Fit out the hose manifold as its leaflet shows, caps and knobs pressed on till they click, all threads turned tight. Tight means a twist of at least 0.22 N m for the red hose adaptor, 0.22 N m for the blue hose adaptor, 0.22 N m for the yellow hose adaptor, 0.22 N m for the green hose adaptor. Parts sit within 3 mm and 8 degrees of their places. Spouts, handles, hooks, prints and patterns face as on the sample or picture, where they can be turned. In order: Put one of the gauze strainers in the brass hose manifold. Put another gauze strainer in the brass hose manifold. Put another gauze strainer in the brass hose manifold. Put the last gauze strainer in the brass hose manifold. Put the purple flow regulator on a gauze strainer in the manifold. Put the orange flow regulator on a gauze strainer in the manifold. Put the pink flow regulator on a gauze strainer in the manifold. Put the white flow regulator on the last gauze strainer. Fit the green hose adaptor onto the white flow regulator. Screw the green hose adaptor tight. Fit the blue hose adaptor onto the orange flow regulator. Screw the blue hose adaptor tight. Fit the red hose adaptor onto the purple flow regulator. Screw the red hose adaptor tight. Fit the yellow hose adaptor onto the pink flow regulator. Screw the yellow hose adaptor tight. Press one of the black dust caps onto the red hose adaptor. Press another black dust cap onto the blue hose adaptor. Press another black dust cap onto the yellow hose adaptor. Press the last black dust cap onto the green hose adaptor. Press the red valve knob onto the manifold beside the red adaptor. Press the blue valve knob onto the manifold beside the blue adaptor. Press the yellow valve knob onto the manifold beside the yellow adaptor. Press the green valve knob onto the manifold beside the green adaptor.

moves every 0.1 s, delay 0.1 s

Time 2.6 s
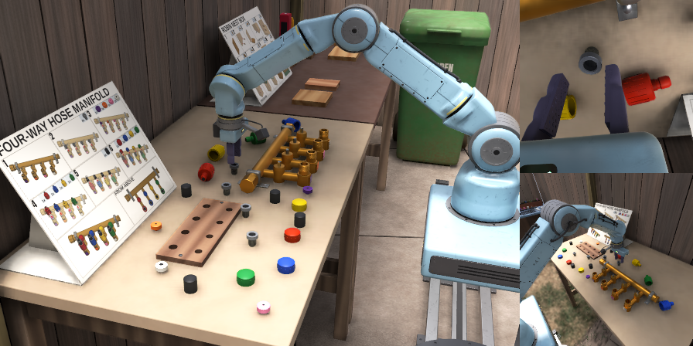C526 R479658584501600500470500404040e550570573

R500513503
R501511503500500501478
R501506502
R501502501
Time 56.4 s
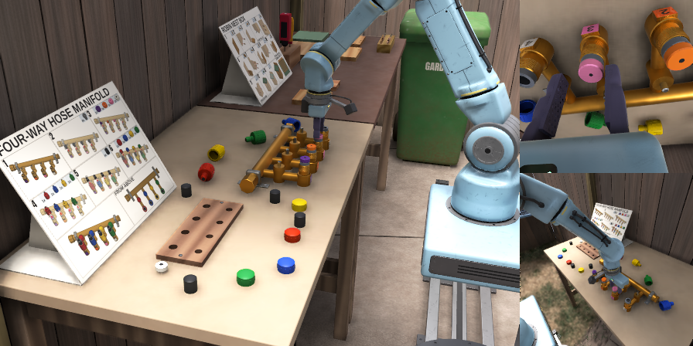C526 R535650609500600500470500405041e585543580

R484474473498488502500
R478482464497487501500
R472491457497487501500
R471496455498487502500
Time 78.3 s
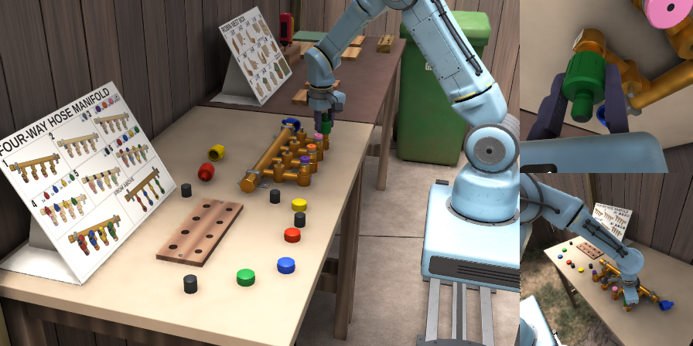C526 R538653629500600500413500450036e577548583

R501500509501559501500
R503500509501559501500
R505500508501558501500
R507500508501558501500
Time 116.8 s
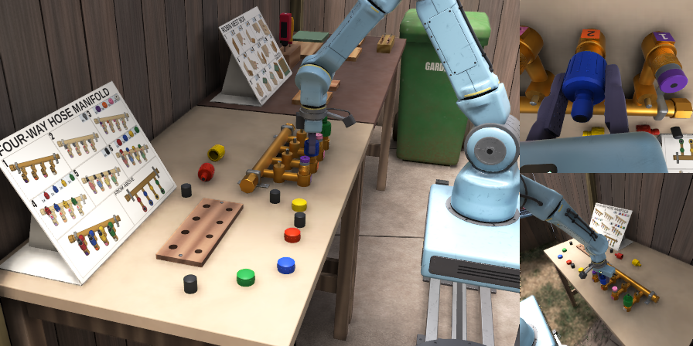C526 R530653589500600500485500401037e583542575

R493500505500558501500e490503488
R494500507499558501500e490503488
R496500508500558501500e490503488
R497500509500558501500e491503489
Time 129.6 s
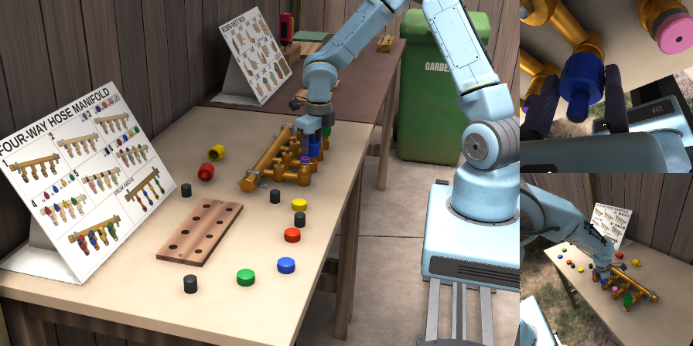C526 R534654598500600500563500578047e594548600

R498500499
hold
hold
hold
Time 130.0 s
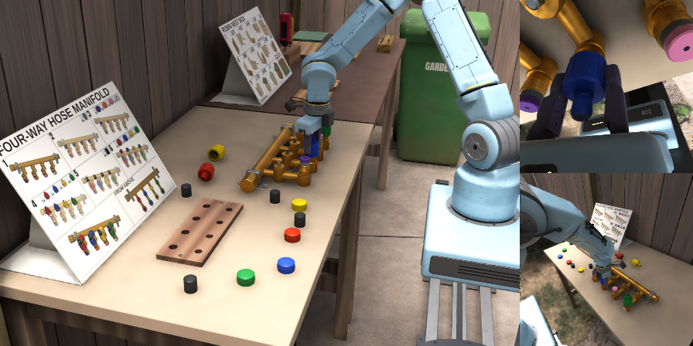C526 R533653597500600500553500585037e594549601

hold
R501501499500511500500
R502501498500523500500
R503501496500536500500
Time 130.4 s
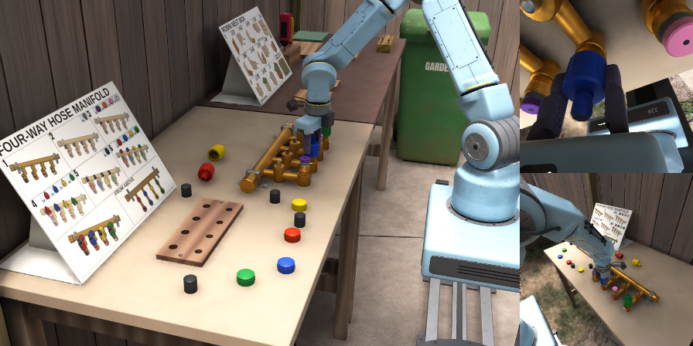C526 R534653597500600500562500578037e594548600

R504501494500546500500
R503501493499552500500
R502501492499555500500
R500501492499556500500e494495483
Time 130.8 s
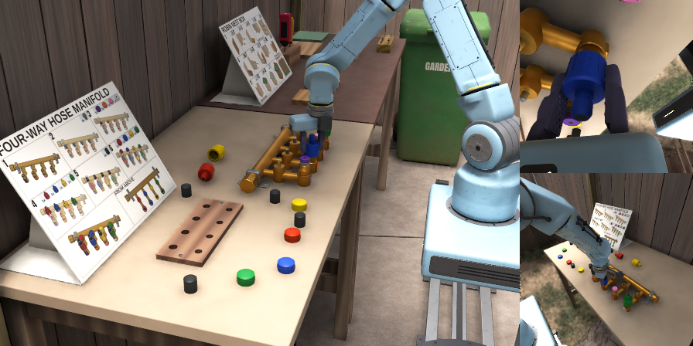C526 R535653594500600500598500520037e592545593

R499501492499556500500e493496484
R497501492499556500500e492497484
R495501493499557500500
R494501495499556500500
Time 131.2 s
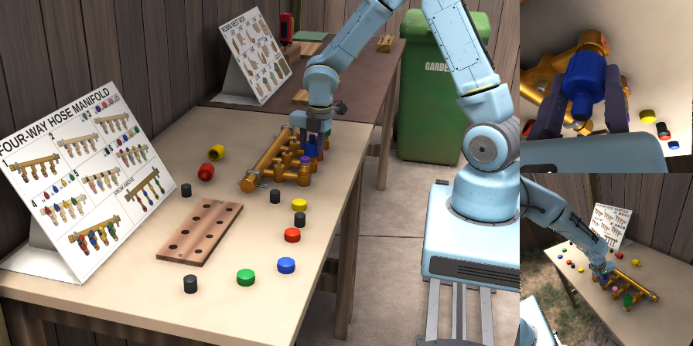C526 R534654590500600500580500440037e589543585

R493501496499558500500
R492501498499559501500
R492501499499558501500
R492501502500559500500
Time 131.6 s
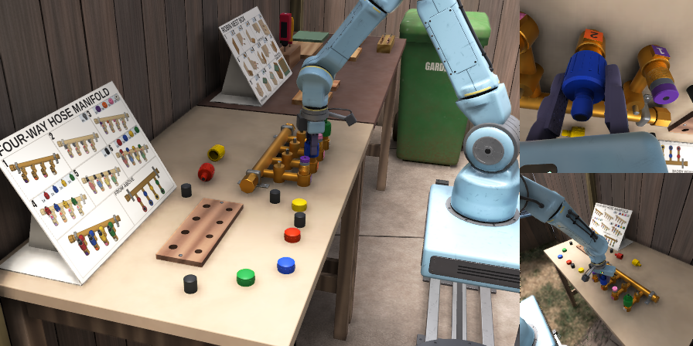C526 R531654589500600500506500400037e584542577

R492501503499559500500
R493501505499559501500
R495501507500559501500
R496501508500559501500
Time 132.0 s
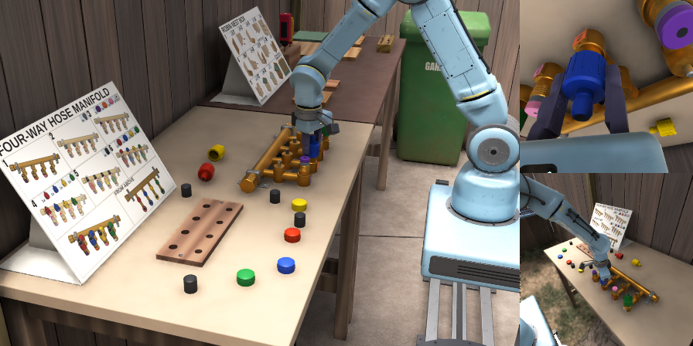C526 R527654590500600500426500433037e579543571

R498501509500559501500
R500501509500558501500
R502501510500559501500
R504501509500559501500
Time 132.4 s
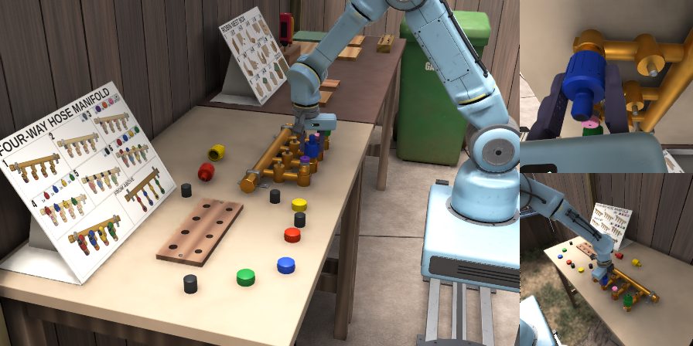C526 R526654593501600500400501503037e575545565

R505501509500558501500e495502490
R507501507501558501500e495501489
R508501506501558501500
R509501504501558501500
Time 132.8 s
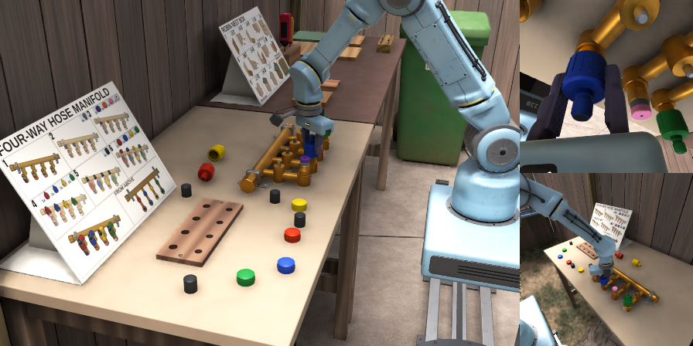C526 R528654597501600499449501586037e572546560

R510500503502558501500
R509500501502555501500
R509500500502550501500
R507500500502541501500
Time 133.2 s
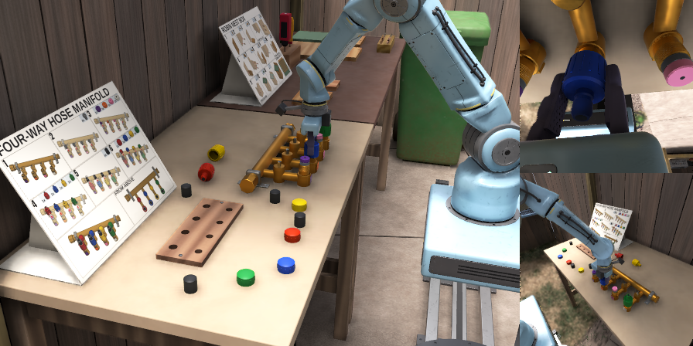C526 R532654597500600498531501595037e569548552

R505500500502530500510
R503500501502517500500
R502500500501506500500
hold
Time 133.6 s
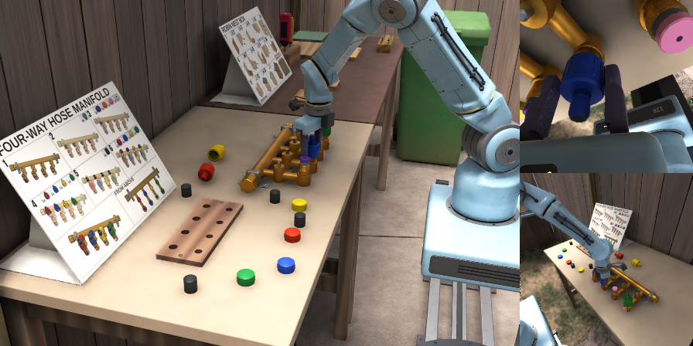C526 R534654597500600500565500576047e567549546

hold
R499501502500492500500
R499501505500482499500
R497500506500469499500
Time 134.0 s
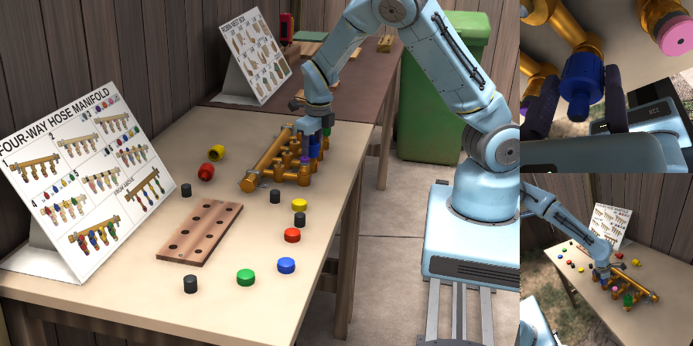C526 R533654597500600500558500581047e567549547

R493500504500457500500
R490500502500449500500
R488500500500444499500
R489500498500442499500
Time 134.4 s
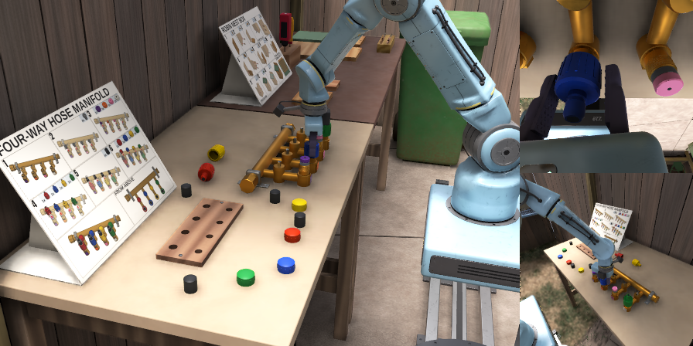C526 R530654599500600500495500600047e569548554

R489500496499442500500
R491500493499442500500
R492500491500442499500
R494500489500442499500
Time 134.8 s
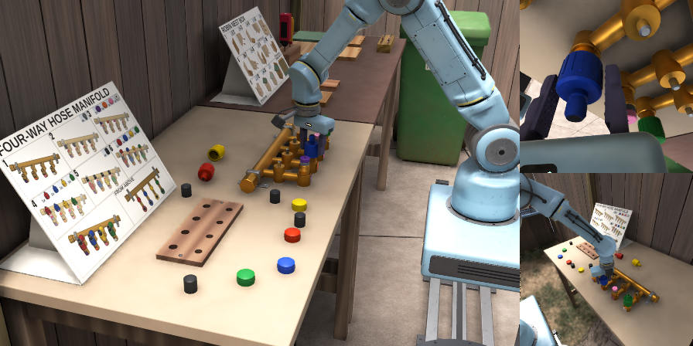C526 R526654597500600500419500559047e572546562

R496501489500442500500
R500500489500442500500
R502500488500442500500
R504500489500442500500
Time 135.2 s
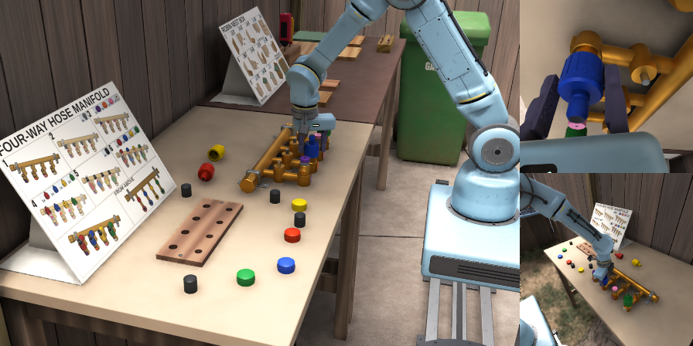C526 R525654592500600500403500474047e575545567

R506500491500443500500
R509500492500441500500
R510500494501442500500
R511500496501442500500
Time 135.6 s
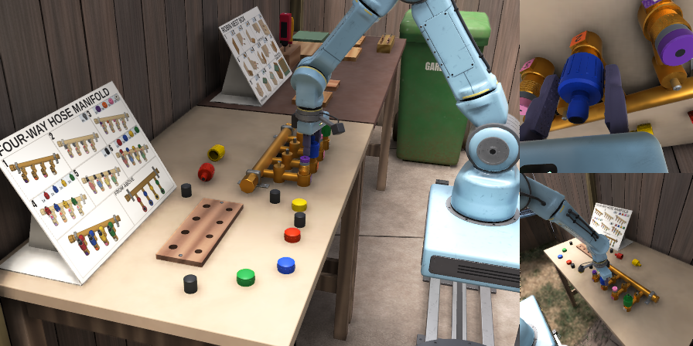C526 R528654588500600500458500409047e580543572

R511500499500442500500
R511500502500443500500
R510500504500444500500
R509500505500444500500
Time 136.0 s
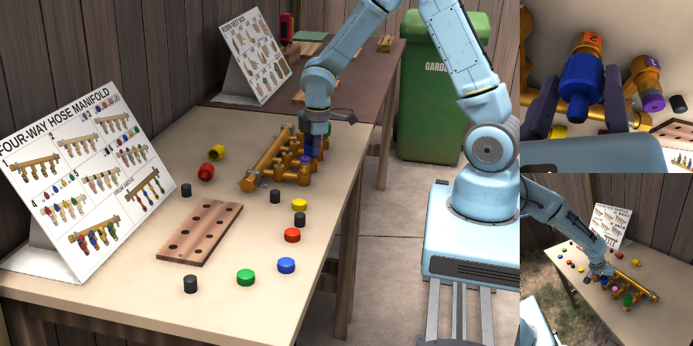C526 R532654588500600500533500406047e585542578

R508500508500445500500
R506500509501445500500
R504500510501444500500
R502500510500445500500
